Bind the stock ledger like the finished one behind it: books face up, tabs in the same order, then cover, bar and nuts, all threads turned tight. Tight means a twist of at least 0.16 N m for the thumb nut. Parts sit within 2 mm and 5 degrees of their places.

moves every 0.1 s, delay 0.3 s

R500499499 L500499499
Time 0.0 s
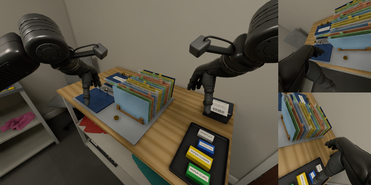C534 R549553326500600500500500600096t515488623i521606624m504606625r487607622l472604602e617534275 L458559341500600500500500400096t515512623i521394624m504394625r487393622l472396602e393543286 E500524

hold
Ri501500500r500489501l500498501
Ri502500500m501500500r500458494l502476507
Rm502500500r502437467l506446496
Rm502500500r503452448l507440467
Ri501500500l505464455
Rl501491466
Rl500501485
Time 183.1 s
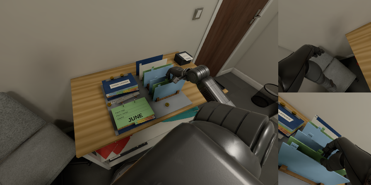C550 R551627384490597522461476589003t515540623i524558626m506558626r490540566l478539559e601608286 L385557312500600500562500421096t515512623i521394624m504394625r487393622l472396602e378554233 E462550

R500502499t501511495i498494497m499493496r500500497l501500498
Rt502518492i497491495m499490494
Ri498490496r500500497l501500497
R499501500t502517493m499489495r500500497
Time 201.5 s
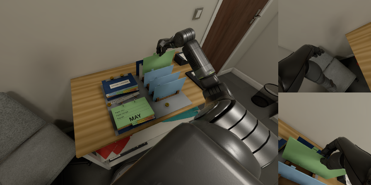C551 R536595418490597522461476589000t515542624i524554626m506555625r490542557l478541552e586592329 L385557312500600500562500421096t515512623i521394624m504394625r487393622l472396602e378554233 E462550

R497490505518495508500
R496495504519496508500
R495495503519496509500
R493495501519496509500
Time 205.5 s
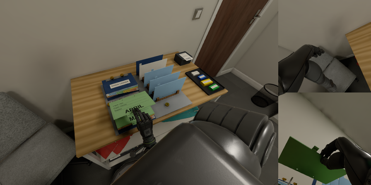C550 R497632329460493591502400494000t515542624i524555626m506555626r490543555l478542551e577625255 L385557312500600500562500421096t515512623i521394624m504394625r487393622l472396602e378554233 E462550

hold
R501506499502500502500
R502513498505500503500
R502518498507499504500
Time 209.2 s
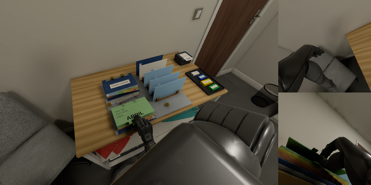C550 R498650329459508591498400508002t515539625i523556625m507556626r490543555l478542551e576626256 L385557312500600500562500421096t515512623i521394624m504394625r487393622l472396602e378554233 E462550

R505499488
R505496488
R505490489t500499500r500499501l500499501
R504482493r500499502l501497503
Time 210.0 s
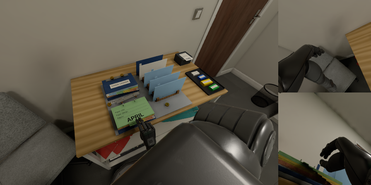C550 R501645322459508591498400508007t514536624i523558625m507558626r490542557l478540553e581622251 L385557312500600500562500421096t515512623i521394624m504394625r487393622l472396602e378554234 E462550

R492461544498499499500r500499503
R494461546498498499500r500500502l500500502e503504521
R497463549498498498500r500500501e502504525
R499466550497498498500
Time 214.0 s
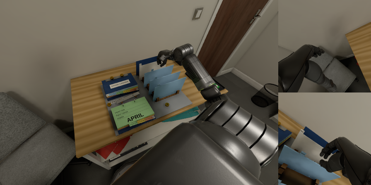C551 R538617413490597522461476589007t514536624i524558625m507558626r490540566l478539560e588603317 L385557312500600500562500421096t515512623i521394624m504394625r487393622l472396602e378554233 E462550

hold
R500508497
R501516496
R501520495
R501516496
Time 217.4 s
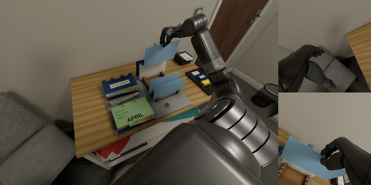C551 R537582414484593534459463583000t515541624i524553625m505553625r490542557l478541552e590592326 L385557312500600500562500421096t515512623i521394624m504394625r487393622l472396602e378554233 E462550

R492494502519496509500
R489495500519496510500
R487495498519497510500
R485496495519498510500
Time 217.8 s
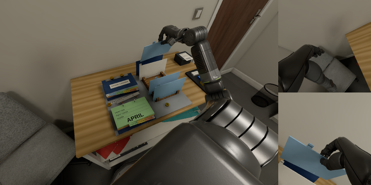C551 R535580417473581553459441570000t515541624i524553625m506553625r489543556l478542551e587600321 L385557312500600500562500421096t515512623i521394624m504394625r487393622l472396602e378554233 E462550

R483497491519498511500
R479499486518499511500
R475501481518500511500
R471504473518501511500
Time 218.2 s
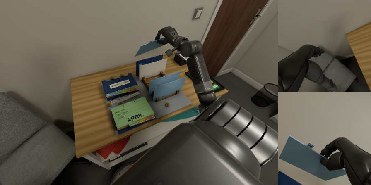C551 R529578417461561570466421550000t515541624i524553625m506554625r489543556l478542551e582611314 L385557312500600500562500421096t515512623i521394624m504394625r487393622l472396602e378554233 E462550

R467507465518502512500
R465511457517502511500
R465513452515502509500
R467516449512503508500
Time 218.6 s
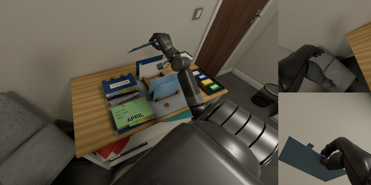C551 R519579410454536581479407529000t515541624i524553625m506554626r489543556l478542551e575621304 L385557312500600500562500421096t515512623i521394624m504394625r487393622l472396602e378554233 E462550

R469519448510503507500
R472522448508502505500e500506460
R476524449507501504500t501518492m499489494r500501500
R480527449505501503500
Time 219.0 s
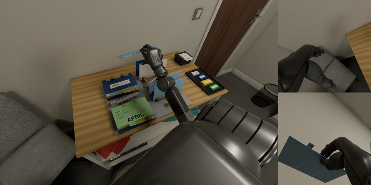C551 R506584392455514588492401512000t515541624i524553625m506554626r489543556l478542551e568629288 L385557312500600500562500421096t515512623i521394624m504394625r487393622l472396602e378554233 E462550

R483530448505501503500
R486532449504501502500
R488535450503501502500e515493476
R492537451503500501500e518491483
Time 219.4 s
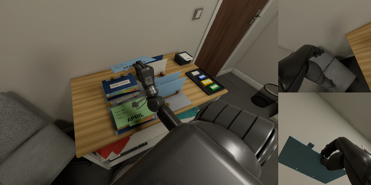C550 R497594372457504590498400503000t514541624i524553625m506554626r490543556l478542551e568631272 L385557312500600500562500421096t515512623i521394624m504394625r487393622l472396602e378554233 E462550

R496541453502500501500e517491484
R501543455502500501500
R503544457
R506543461502500500500e508494490
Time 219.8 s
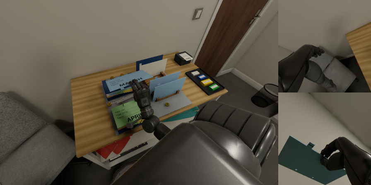C550 R493609350459498591501400499000t514541624i524553625m506554626r490543556l478542551e574628259 L385557312500600500562500421096t515512623i521394624m504394625r487393622l472396602e378554233 E462550

R508541466e509495499
R509534475501500500500e508497503
R508526483
R505515492
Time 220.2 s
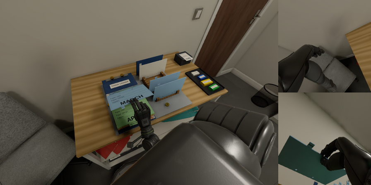C550 R495625334460496592502400496000t514541624i524553625m506554626r490543556l478542551e577625255 L385557312500600500562500421096t515512623i521394624m504394625r487393622l472396602e378554234 E462550

hold
hold
R500500501t502517493
hold
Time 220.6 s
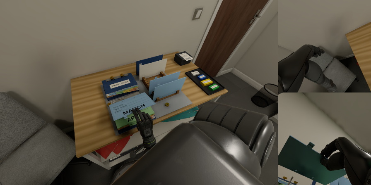C550 R497632329460496592502400496000t514541624i524553625m506554626r490543556l478542551e578625254 L385557312500600500562500421096t515512623i521394624m504394625r487393622l472396602e378554233 E462550

hold
R500500500501500500500
R500501502
R500501502
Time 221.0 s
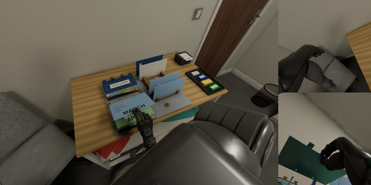C550 R497632329460496591502400496000t514541624i524553625m506554626r490543556l478542551e578625254 L385557312500600500562500421096t515512623i521394624m504394625r487393622l472396602e378554233 E462550

hold
hold
R501504500502500501500
R501508500504500502500
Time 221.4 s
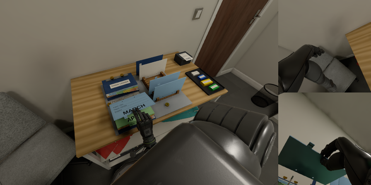C550 R497633330460495591502400496000t514540624i524553625m506554626r490543556l478542551e577625255 L385557312500600500562500421096t515512623i521394624m504394625r487393622l472396602e378554233 E462550

R501512500506500504500
R501513500507500504500
R501514499507500504500
R501514499507500504500i497490496m500488493e487508517
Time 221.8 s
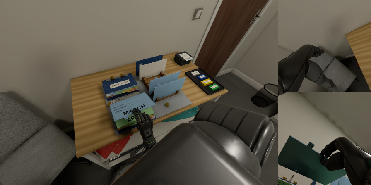C550 R497635330460491591504400492000t514541624i524553625m506554626r490543556l478542551e576626256 L385557312500600500562500421096t515512623i521394624m504394625r487393622l472396602e378554233 E462550

R501513499507500504500e488507520
R501512501506500504500e489506519
R500510500504500502500i498491496m497490494
R500508500502500501500
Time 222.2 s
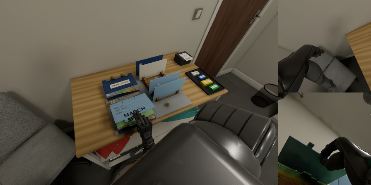C550 R498641329461479590510402481000t515540624i524553625m509553625r490543556l478542551e570630263 L385557312500600500562500421096t515512623i521394624m504394625r487393622l472396602e378554233 E462550

R500507499
R501506499
R500506499
R499504500
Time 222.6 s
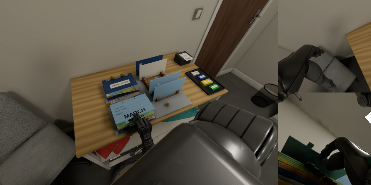C550 R498644329461475589512403478000t515540624i524553625m508553625r490543556l478542551e567631266 L385557312500600500562500421096t515512623i521394624m504394625r487393622l472396602e378554233 E462550

R500504500
R502503501
R502504501
R500504501
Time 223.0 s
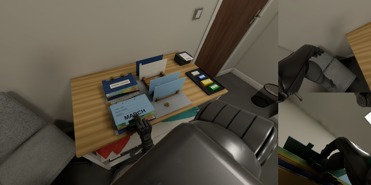C550 R498646329461475589512403478000t515540624i524553625m508553625r490543556l478542551e565632267 L385557312500600500562500421096t515512623i521394624m504394625r487393622l472396602e378554233 E462550

R499503500498500499500m497489494
R500503500496500498500
R500503501494500497500
R500502501493500497500t502517494m498487493
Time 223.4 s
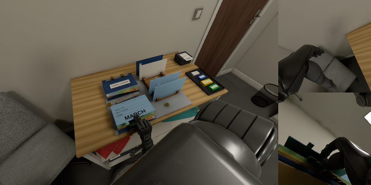C550 R498647329461475589512403478000t515541624i524553625m508554625r490543556l478542551e564632267 L385557312500600500562500421096t515512623i521394624m504394625r487393622l472396602e378554234 E462550

R500501501492500496500
R501501500491500496500
R501499500489500495500
R501498500487500495500
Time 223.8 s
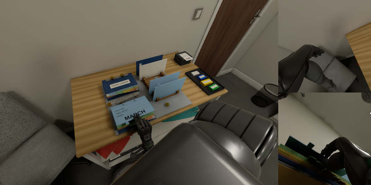C550 R498649329460486591508401488000t514541624i524553625m504553625r490543556l478542551e568630264 L385557312500600500562500421096t515512623i521394624m504394625r487393622l472396602e378554234 E462550

R500498500488500495500
R500499500491500496500
R500499500495500497500
R501499500498500499500
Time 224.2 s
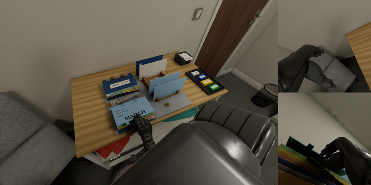C550 R498649329460501592501400502000t514540624i524553625m504553625r490543556l478542551e573628260 L385557312500600500562500421096t515512623i521394624m504394625r487393622l472396602e378554233 E462550

hold
Rt503519492i498493497
R500499500
hold
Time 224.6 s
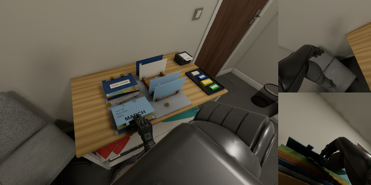C550 R498649329460509591498400509000t514540624i524552625m504552625r490543556l478542551e576626257 L385557312500600500562500421096t515512623i521394624m504394625r487393622l472396602e378554233 E462550

hold
R500499499
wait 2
R500498500t501510497i499496499m501494497
R500497500t501500500i500499500m500499500
Rt500499500i500501500m500501500
R501499499t500499500i500502500m499502500
R501499498t500499500i500503500m499502500
R502499496m500502500
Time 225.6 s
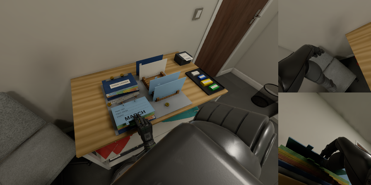C550 R498649329460508591498400508000t514538625i523553625m504553625r490543556l478542551e576626257 L385557312500600500562500421096t515512623i521394624m504394625r487393622l472396602e378554233 E462550

R503498493t500499499
R504499490
R505498488
R506497488
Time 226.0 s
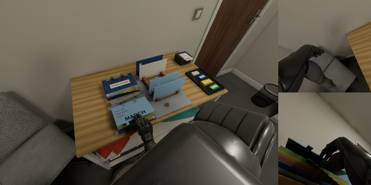C550 R498648328460508591498400509005t513536625i523556625m504555625r490543556l478542551e577625256 L385557312500600500562500421096t515512623i521394624m504394625r487393622l472396602e378554233 E462550

R505490490i500501500
R503483494t501500500m501501500r500498503l501498503e512492496
R498476506i500502500m501502500r500499503l501497504
R493473519499500499500m502502500r500498506l500499504
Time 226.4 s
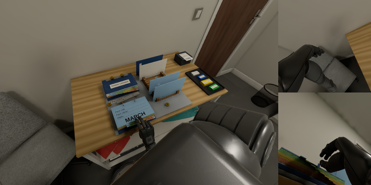C550 R500648324460508591498400508005t514535624i523556625m504556625r490543556l478542551e578624253 L385557312500600500562500421096t515512623i521394624m504394625r487393622l472396602e378554234 E462550

R489468531499499499500r500499504l500499502
R488464538498499499500r500500502l500500502
R490462543498498499500r500500502
R493462546498498499500l501500502
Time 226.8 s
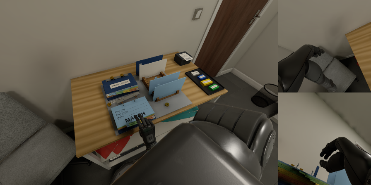C550 R499638327460510591498400509007t514535624i523558625m506558625r490541561l478540555e582622254 L385557312500600500562500421096t515512623i521394624m504394625r487393622l472396602e378554234 E462550

R497463548498498499500r500500502
R500465549497498498500r500500502l501500502e500504524
R504468549497498497500e501502526
R509470550496497497500
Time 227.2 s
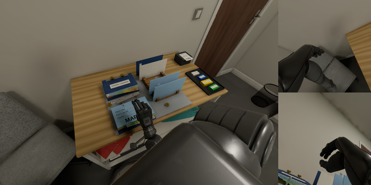C550 R495624344458513590496401512007t514536624i523558625m506558625r490541564l478540557e582624261 L385557312500600500562500421096t515512623i521394624m504394625r487393622l472396602e378554233 E462550

R514472552496497497500r500499501l500500501
R518475552495497497500
R523478553494497496500
R527482551493497495500
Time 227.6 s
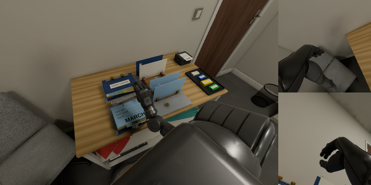C550 R496613361456517588492402516007t514536624i523558625m506558625r490541565l479540559e583624268 L385557312500600500562500421096t515512623i521394624m504394625r487393622l472396602e378554233 E462550

R532486550492496494500
R536490547490496493500
R540494545488496491500
R542497540487497490500
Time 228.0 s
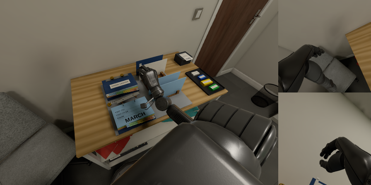C550 R504605381453526584486404522007t514536624i523558625m506558625r490540566l478539559e584623279 L385557312500600500562500421096t515512623i521394624m504394625r487393622l472396602e378555233 E462550

R543501532486497488500
R542506524484498488500
R537508516483500488500
R533509509483502488500
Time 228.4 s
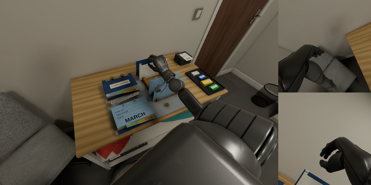C550 R519603398452544576474410535007t514535624i523558625m506558625r490540566l478539559e587619289 L385557312500600500562500421096t515512623i521394624m504394625r487393622l472396602e378554233 E462550

R527509502483503488500
R521509497483503489500
R516509492483504489500
R514508489484506490500
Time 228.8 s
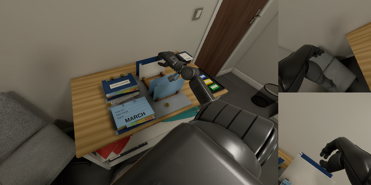C551 R534607405460567563460426553007t514535624i523558625m506558625r490540566l478539559e592614294 L385557312500600500562500421096t515512623i521394624m504394625r487393622l472396602e378554233 E462550

R511508486483507491500
R508508485483508492500
R505507484484507493500
R504506485486507494500
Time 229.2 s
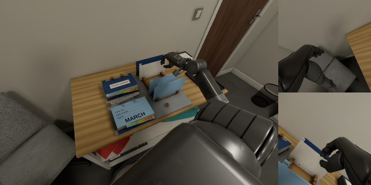C551 R543612403474584547454446571007t514535624i523558625m506558625r490540566l478539559e596610296 L385557312500600500562500421096t515512623i521394624m504394625r487393622l472396602e378554233 E462550

R502505487489506495500
R501503489491505496500
R499501493495503498500
R499499497
